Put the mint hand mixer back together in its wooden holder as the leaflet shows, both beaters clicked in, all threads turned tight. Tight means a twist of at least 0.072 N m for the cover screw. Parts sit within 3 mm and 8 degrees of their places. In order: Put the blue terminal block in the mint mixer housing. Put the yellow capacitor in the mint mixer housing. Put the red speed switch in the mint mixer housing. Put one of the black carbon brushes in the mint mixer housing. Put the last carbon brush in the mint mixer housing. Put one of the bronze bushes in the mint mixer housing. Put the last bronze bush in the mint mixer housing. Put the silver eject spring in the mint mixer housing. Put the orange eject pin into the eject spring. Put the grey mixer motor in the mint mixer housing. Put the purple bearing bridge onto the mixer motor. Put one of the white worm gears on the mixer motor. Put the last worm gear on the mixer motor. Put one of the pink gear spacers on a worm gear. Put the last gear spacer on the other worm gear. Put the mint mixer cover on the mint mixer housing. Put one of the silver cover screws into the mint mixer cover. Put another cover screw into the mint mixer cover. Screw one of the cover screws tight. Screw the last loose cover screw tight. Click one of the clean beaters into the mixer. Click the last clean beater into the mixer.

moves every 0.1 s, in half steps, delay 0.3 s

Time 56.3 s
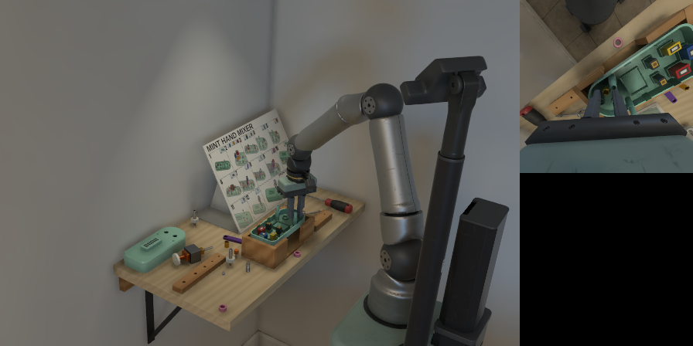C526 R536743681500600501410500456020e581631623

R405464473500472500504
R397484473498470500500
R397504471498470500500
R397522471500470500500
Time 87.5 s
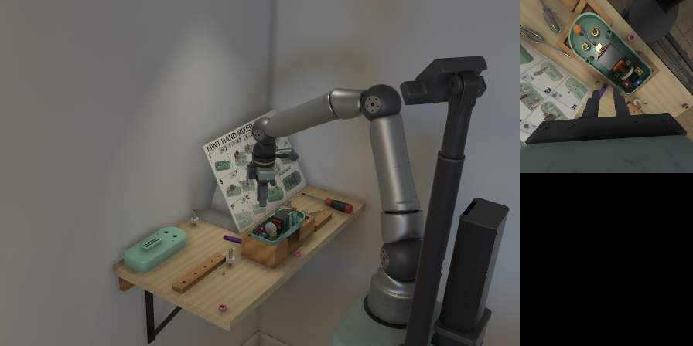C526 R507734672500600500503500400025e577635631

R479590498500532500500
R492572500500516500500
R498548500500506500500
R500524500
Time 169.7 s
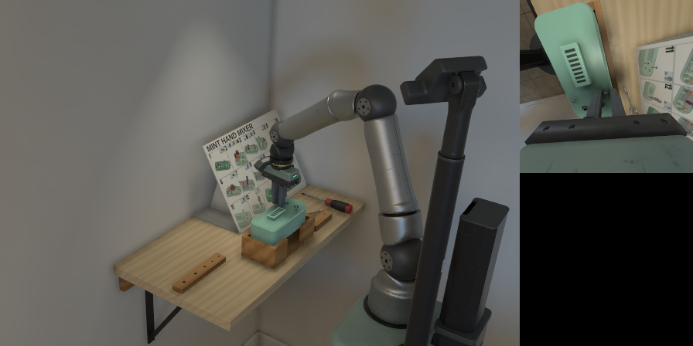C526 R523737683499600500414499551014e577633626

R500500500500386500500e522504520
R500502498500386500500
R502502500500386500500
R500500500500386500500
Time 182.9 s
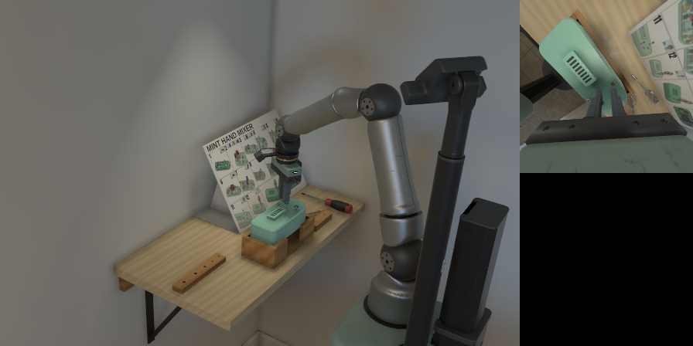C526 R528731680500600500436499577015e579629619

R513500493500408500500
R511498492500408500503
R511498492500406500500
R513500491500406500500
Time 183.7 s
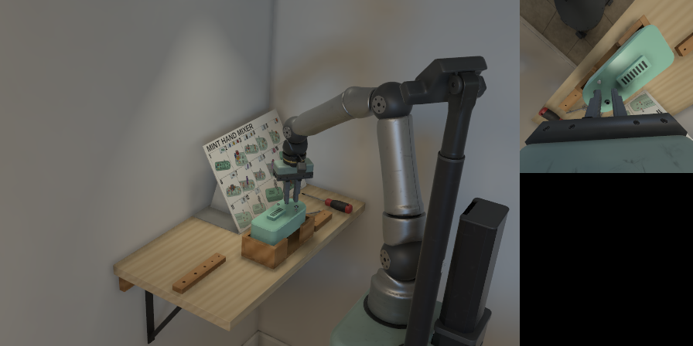C526 R533731677500600501410500456018e585628617

R511502492500408500500
R509504492502414500500
R509506494500432500500
R506506497500454500500
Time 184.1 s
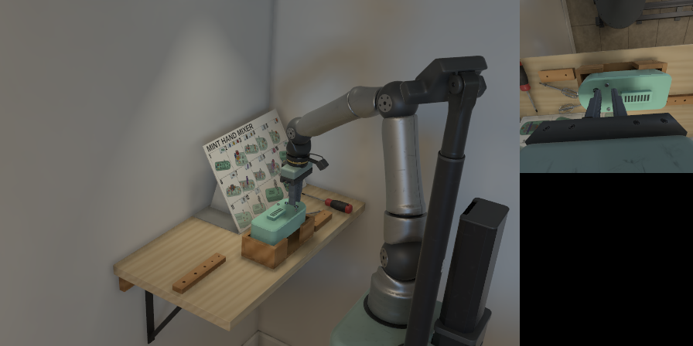C526 R535731675500600500461500408018e588627617

R502504500500476500500
hold
hold
R500508498
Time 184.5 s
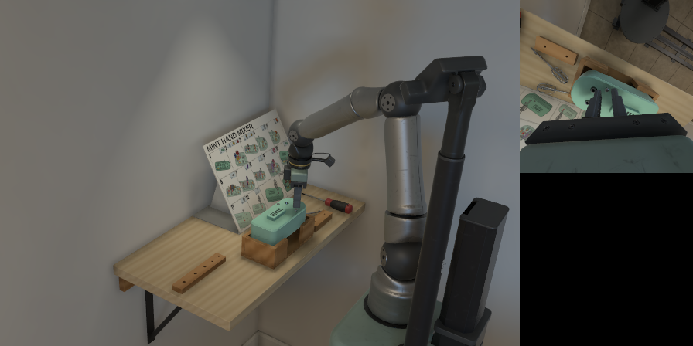C526 R537733674500600500497500400018e589627617

R500518498
R502522500
R502518500500500500482
R500510500
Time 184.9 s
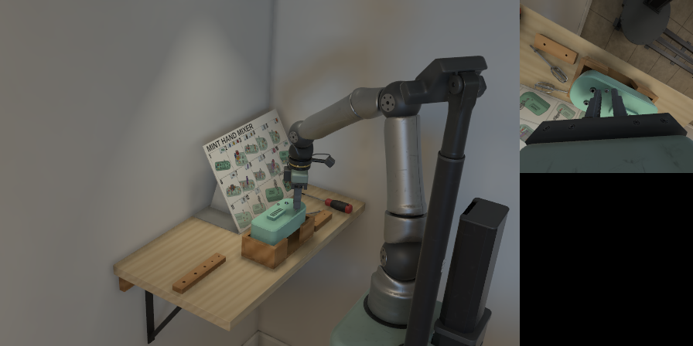C526 R537734674500600500497500400018e589628618

hold
hold
R498502500500508500500
R498502500500546500500
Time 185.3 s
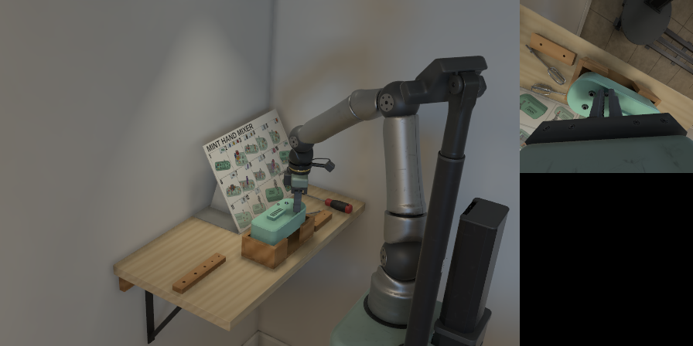C526 R537737674500600500497500400007e589628619

R498502500500588500500
R498502500500608500500
R498502500500612500500
R498502502500612500500
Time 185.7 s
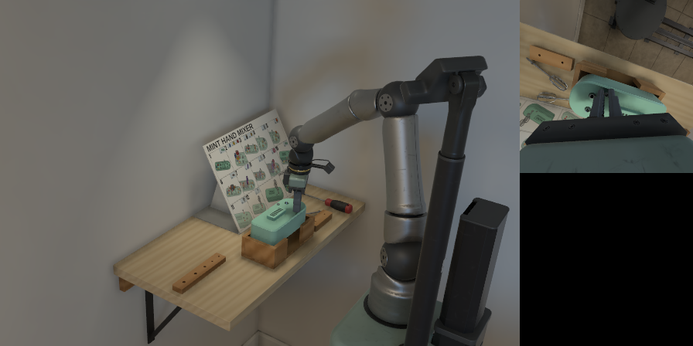C526 R537737674500600500464500407007e588628618

R500502502500612500500e495500497
R500502502500612500500
R500502502500612500500
R501502504500612500500
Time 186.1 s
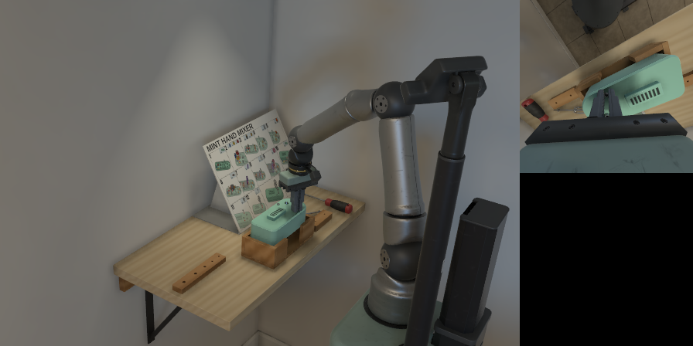C526 R537737673500600500407500464007e585628617

R503502504500612500500
R503502504502612500500
R503502504502612500500
R502502502500612500500
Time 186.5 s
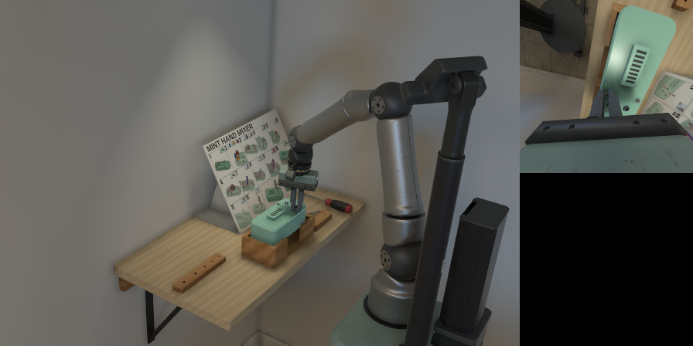C526 R536737673500600499411500546007e583627615

R504502501500612500500
R504502501500612498500
R504502501500612498500
R504502501500612498500e496500499
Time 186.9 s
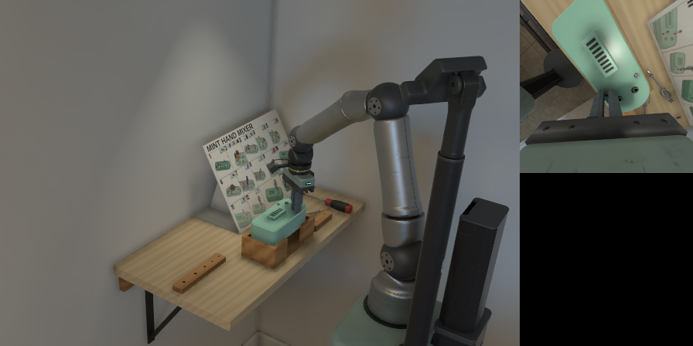C526 R536737674499600500475500597007e581627613

R504502499500604498500
R504502499500566500500
R504502499500524500500
hold
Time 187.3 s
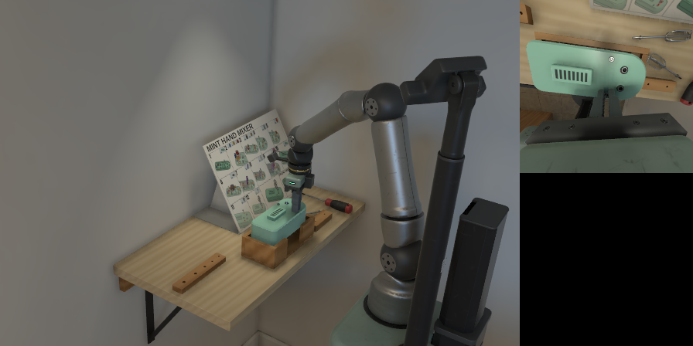C526 R536737674500600500553500585007e580627613

hold
R504502497500500498510
R504502497500500498508
hold
hold
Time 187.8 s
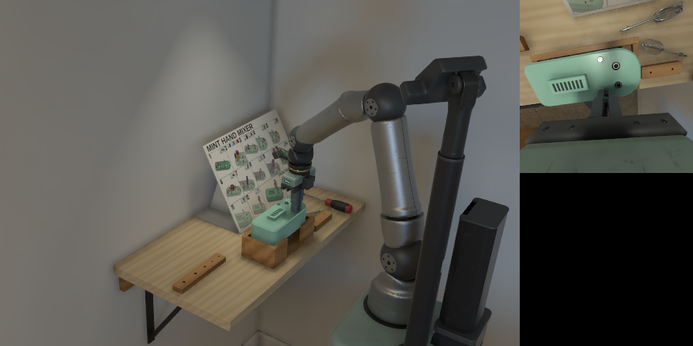C526 R536737674499600501562500579007e580627612

R498500500500476500500
R498498500500428500500
R500500500500396500500
R502500502500388500500
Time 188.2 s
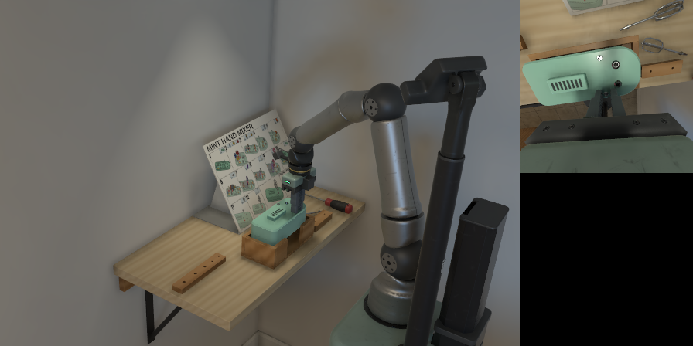C526 R537737674500600500556500583015e580627612

R500500502500386500500
R500500500500386500500
R500500498500386500500
R500500500500386500500
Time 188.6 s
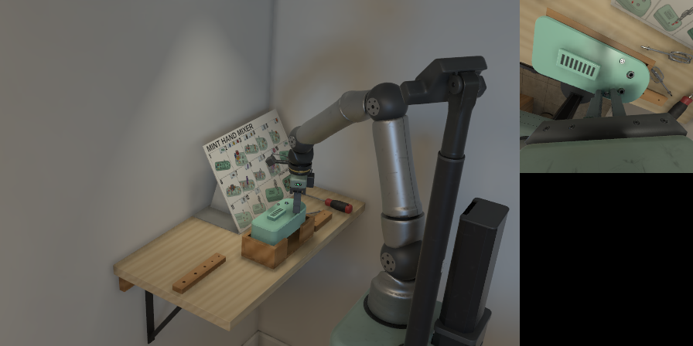C526 R537737674500600500488500599015e581627614

R500500500500386498500
R500500500500386498500e514502511
R500500500500386500500
R500500502500386500500
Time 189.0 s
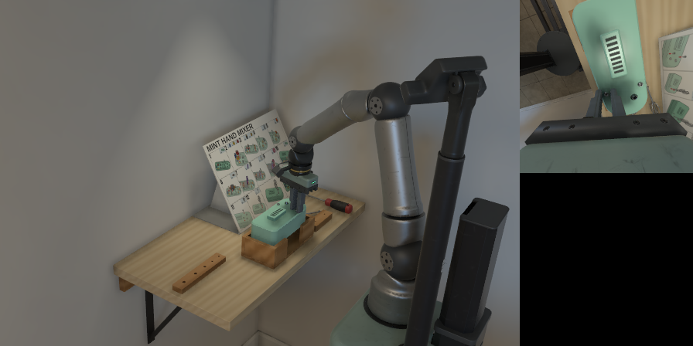C526 R537737674500600500416500555015e583627615

R500500500500386500500
R500500500500386500500
R500500500500386500500
R500500500500386498500
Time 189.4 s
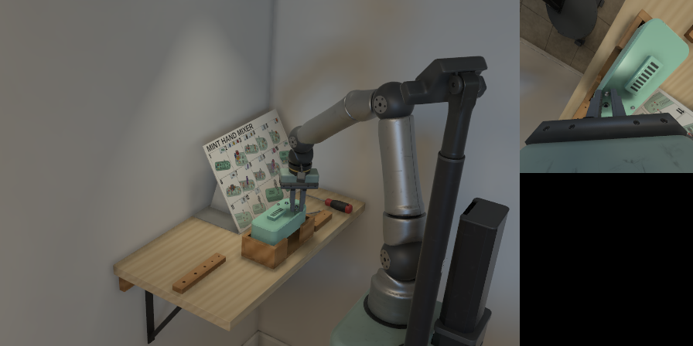C526 R537737674500600500404500472015e586628617

R500500500500386498500
R500500500498386500500e517502515
R500500500500386500500
R500500500500386500500
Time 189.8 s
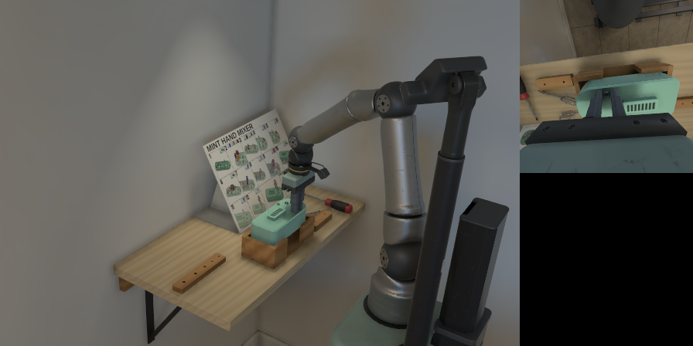C526 R537737674500600500460500408015e588628618

R500500498500384500500
R500500500500386500500
R500500500500386500500e522506518
R500500500500386500500
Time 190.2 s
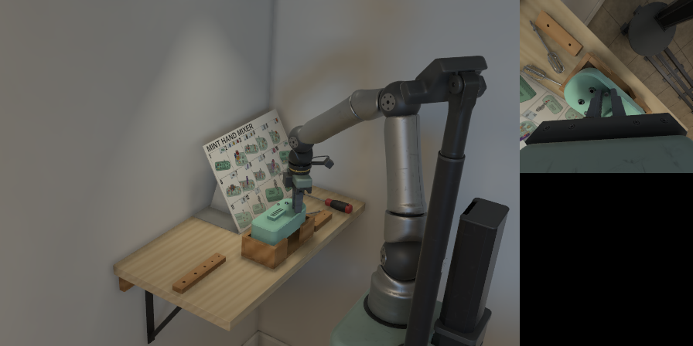C526 R537737674500600500544500410015e591629621

R500500502500386500500
R500500500500386500500
R500500500500412500485
R500500500500458500500
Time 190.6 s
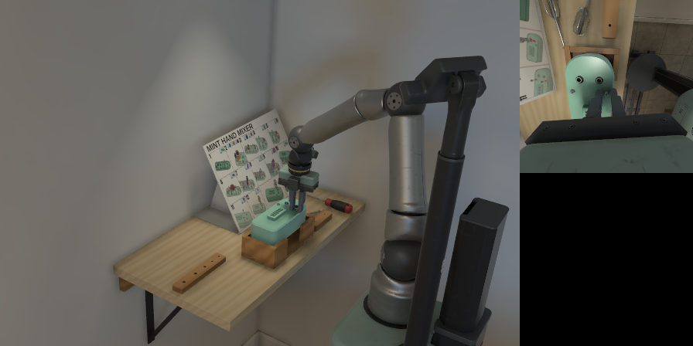C526 R537737674500600500597500476015e596630625

hold
hold
R500502500500528500500
R500502500500574500500
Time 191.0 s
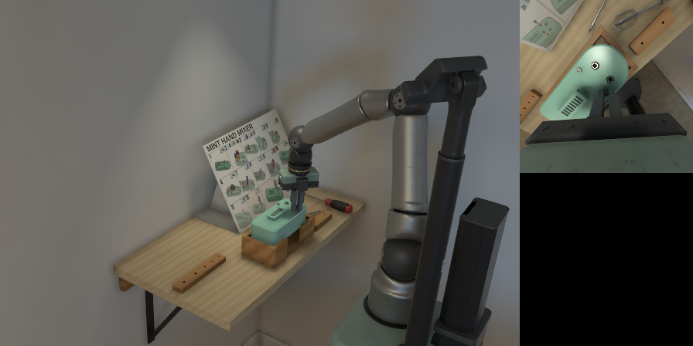C526 R537737674500600500596500527007e598631627

R500502500500604500500
R500502500500612500500
R500502500500614500500
R500502500500614500500
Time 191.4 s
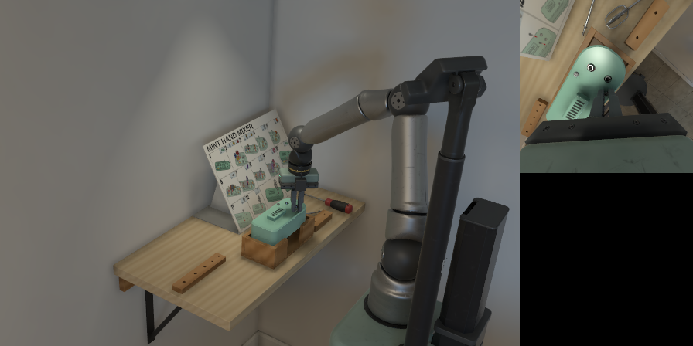C526 R537737674500600500600500491007e595630624

R500502500500614500500
R500502500500614500500e490498492
R500502500500614500500
R500502500500614500500
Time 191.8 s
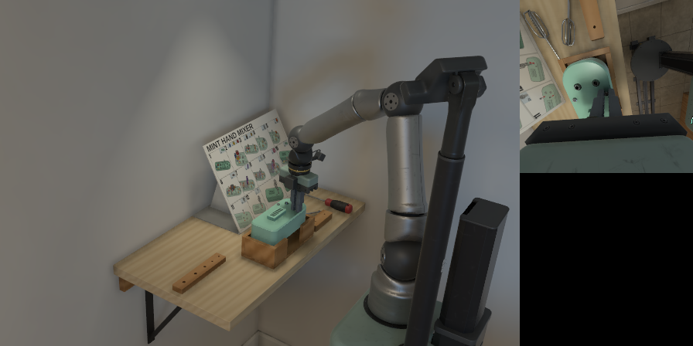C526 R537737674500600500558500418007e590628621

R500502500500614500500
R500502500500614500500
R500502500500614500500
R500502500500614500500
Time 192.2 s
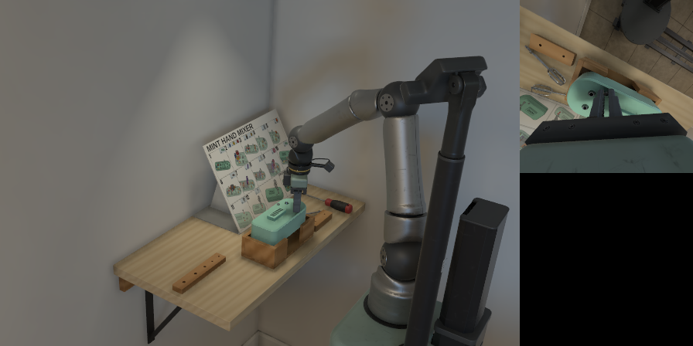C526 R537737674500600500475500403007e588628619

R500500500500614500500
R500502500500614500500
R500502500500614500500
R500500500500614500500
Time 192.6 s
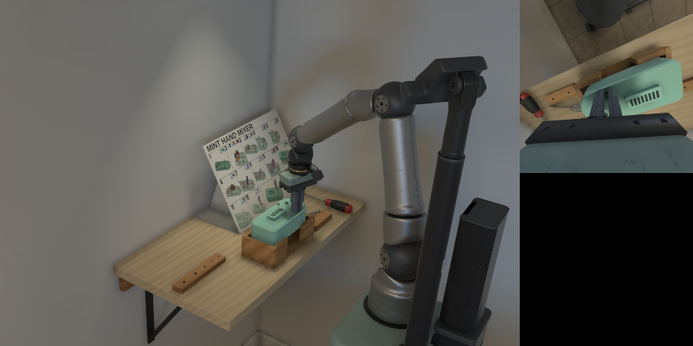C526 R537737674500600500410500457007e585628616

R500500500500614500500e495500497
R500500500500614500500
R500500500500614500500
R500500500500614500500
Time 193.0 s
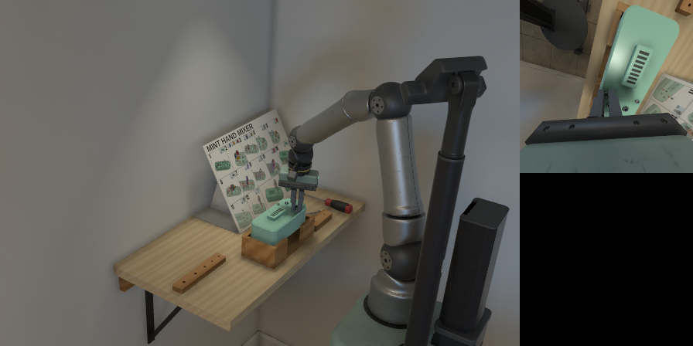C526 R537737674500600500409500541007e583627615

R500500500500614500500
R500500500500614500500
R500500500500614500500
R500500500500614500500
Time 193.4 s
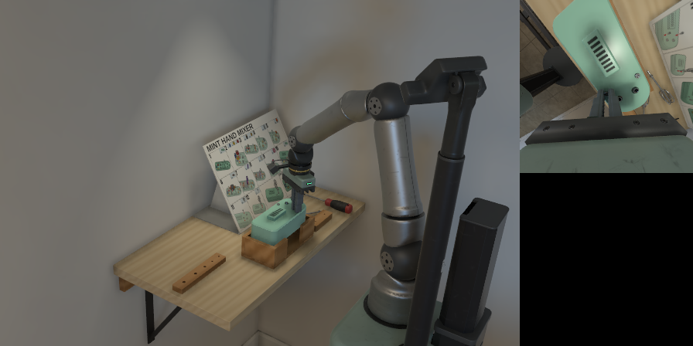C526 R537737674500600500483500599007e581627613

R500500500500588500500
R500500500500542500500
hold
hold
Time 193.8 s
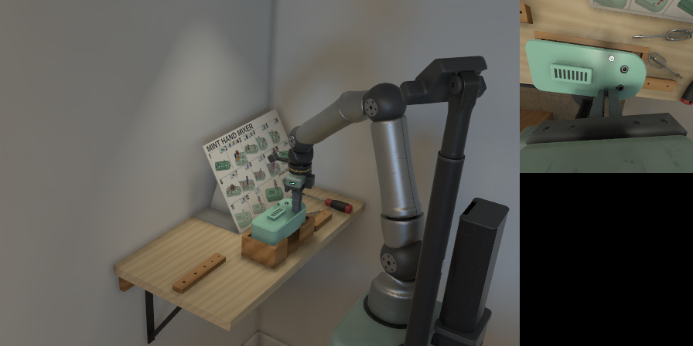C526 R537737674500600500554500584007e579627612

R502500500500500500510
R502500500500500500508
R500502500500492500500
R498500500500450500500
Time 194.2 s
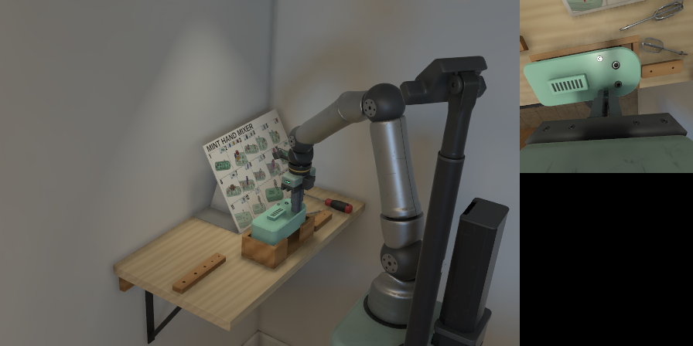C526 R537737674500600500562500578009e579627612

R500500500500408500500
R500500500500390500500e514500511
R500500500500386500500
R500500502500386500500
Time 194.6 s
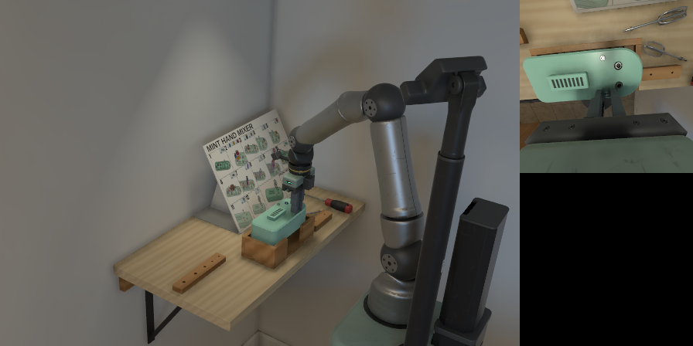C526 R537737674500600500540500592015e579627612

R500500500500386500500
R500500500500386500500
R500500500500386500500
R500500500500386500500
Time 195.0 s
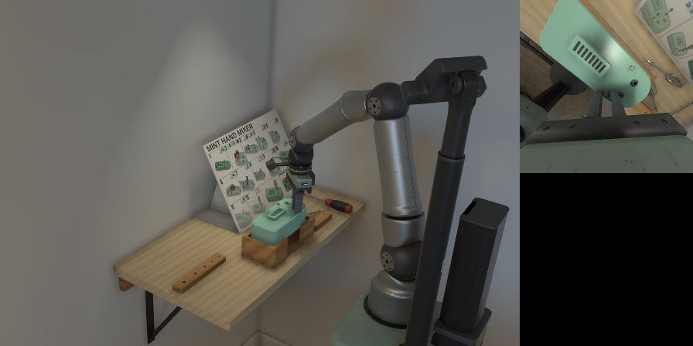C526 R537737674500600500456500590015e582627614

R500500500500386500500
R500500500500386500500
R500500500500386500500
R500500500500386500500e514502511
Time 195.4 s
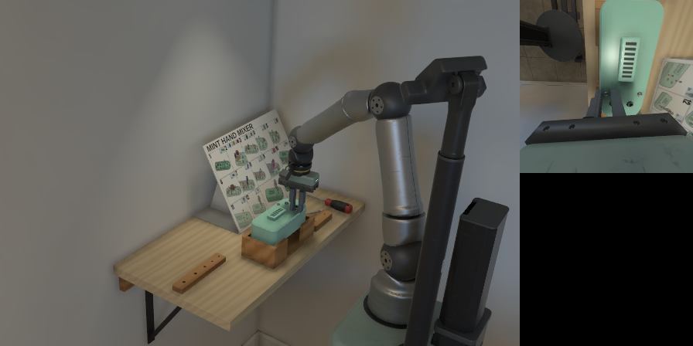C526 R537737674500600500403500525015e584627616

R500500500500386500500
R500500500500386500500
R500500500500386500500
R500500500500386500500
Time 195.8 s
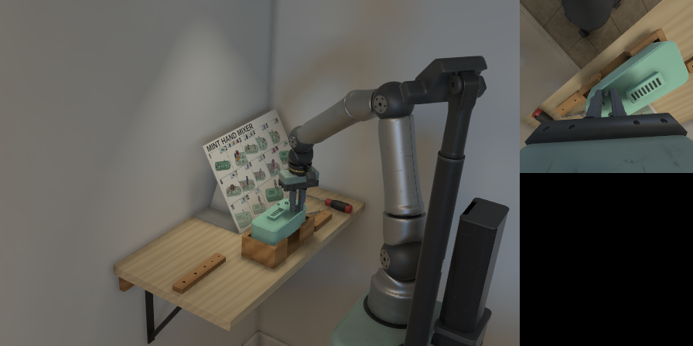C526 R537737674500600500425500434015e586628618

R500500500500386500500
R500500500500386500500e517504513
R500500500502386500500
R500500500502386500500
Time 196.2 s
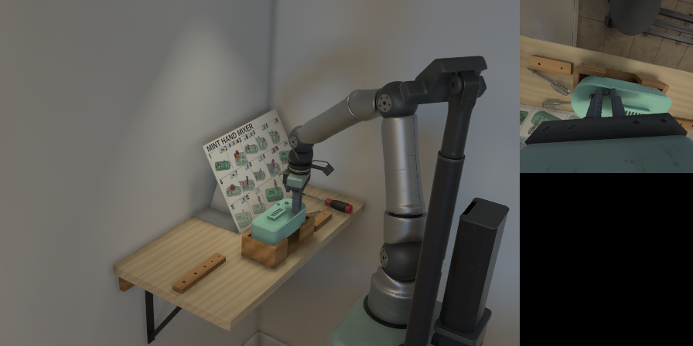C526 R537737674500600500492500400015e589628619

R500500498500386500500
R500502500500386500500e522506520
R500500502500386500500
R500500502500386500500
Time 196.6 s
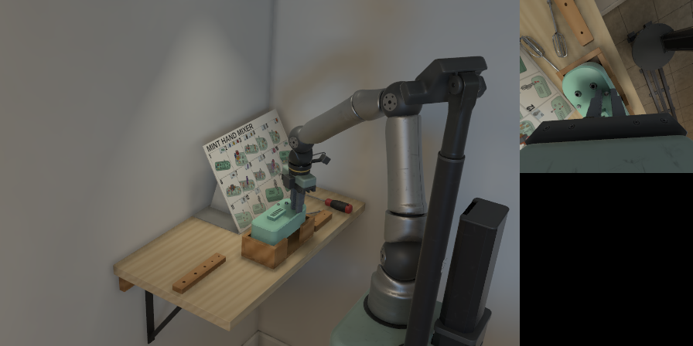C526 R537737674500600500571500429015e592629622

R500500500500394500485
R502500500500436500500
R500500500500478500500
hold
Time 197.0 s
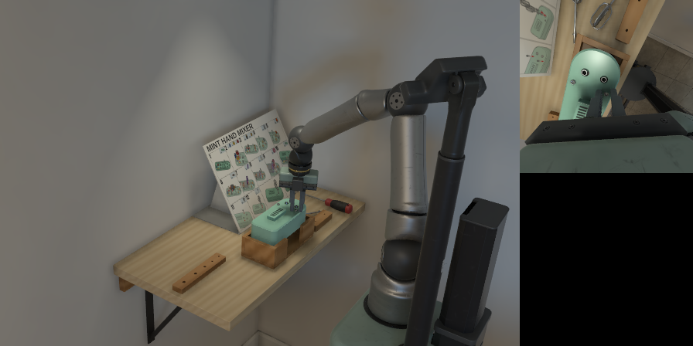C526 R537737674500600500599500517010e597631626

R502500500500508500500
R502500500500548500500
R502500500500592500500
R500500500500612500500
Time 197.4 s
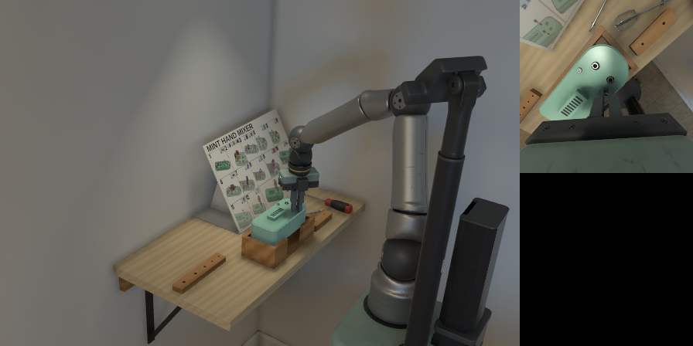C526 R537737674500600500597500526007e598631627

R500500500500616500500
R500500500500614500500
R500500500500614500500
R500500500500614500500
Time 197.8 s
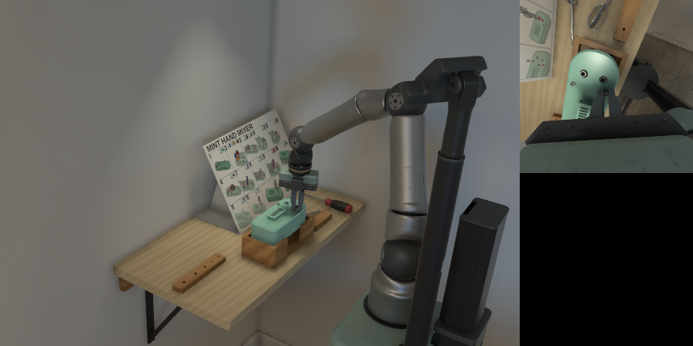C526 R537737674500600500592500460007e593629623

R500500500500614500500
R500500500500614500500
R500500500500614500500e493500495
R500500500500614500500
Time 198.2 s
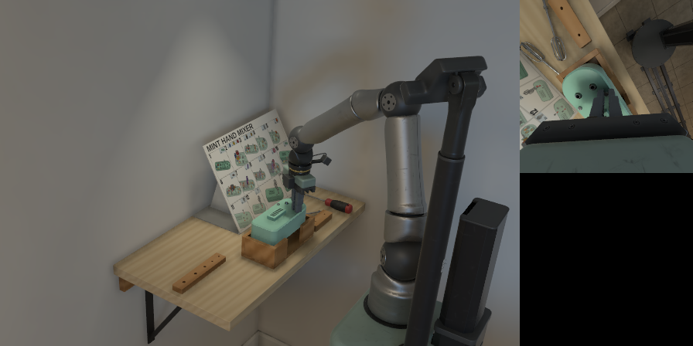C526 R537737674500600500528500404007e589628619

R500500500500614500500
R500500500500614500500
R500500500500614500500
R500500500500614500500
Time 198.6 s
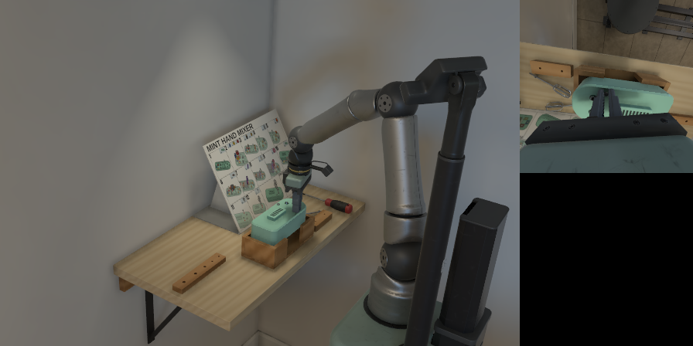C526 R537737674500600500445500416007e587628618

R500500502500614500500
R500500502500614500500
R500500502500614500500
R500500502502614500500
